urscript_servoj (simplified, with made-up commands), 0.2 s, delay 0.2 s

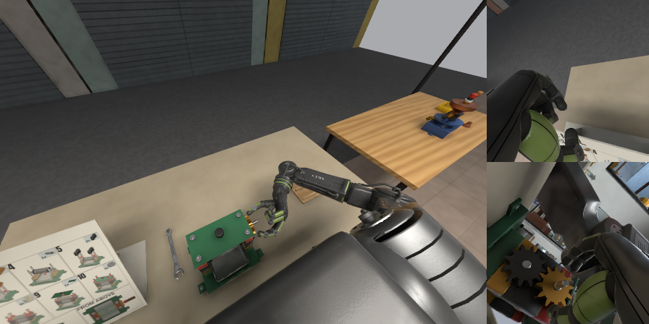R joints 10 55 -33 98 -44 99 -17, 256 -169 926, 2 100 -2, -100 1 -10, 55, tips 15 12 124, 24 82 125, 6 82 126, -10 41 66, -22 40 59. L joints 117 71 -90 125 -106 103 -99, 412 334 1159, 0 0 -100, -83 -56 0, 14, tips 17 -26 106, 17 -68 107, 6 -43 74, -10 -40 66, -21 -39 59. Torso joints 454. Base. Head -28 47. Camera 92 -37 1423, 60 -32 -73, -47 -88 0
right: servoj([0.1824, 0.9615, -0.5769, 1.7077, -0.7663, 1.7339, -0.2934])
right: rq_move(109)
right: set_thumb([0.015, 0.012, 0.124])
right: set_index([0.024, 0.082, 0.125])
right: set_middle([0.006, 0.082, 0.126])
right: set_ring([-0.010, 0.041, 0.066])
right: set_little([-0.022, 0.040, 0.059])
left: servoj([2.0391, 1.2381, -1.5628, 2.1818, -1.8459, 1.8057, -1.7224])
left: rq_move(217)
left: set_thumb([0.017, -0.026, 0.106])
left: set_index([0.017, -0.068, 0.107])
left: set_middle([0.006, -0.043, 0.074])
left: set_ring([-0.010, -0.040, 0.066])
left: set_little([-0.021, -0.039, 0.059])
set_torso([0.454])
set_base([0.000, 0.000, 0.0000])
set_head([-0.4879, 0.8204])

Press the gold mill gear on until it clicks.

right: servoj([0.1831, 0.9608, -0.5776, 1.7081, -0.7670, 1.7334, -0.2923])
right: rq_move(178)
right: set_thumb([0.015, 0.025, 0.124])
right: set_index([0.024, 0.068, 0.125])
right: set_middle([0.006, 0.067, 0.126])
right: set_ring([-0.010, 0.040, 0.066])
right: set_little([-0.021, 0.039, 0.060])
left: set_index([0.017, -0.068, 0.108])
left: set_ring([-0.010, -0.040, 0.067])
set_base([0.000, 0.000, 0.0002])
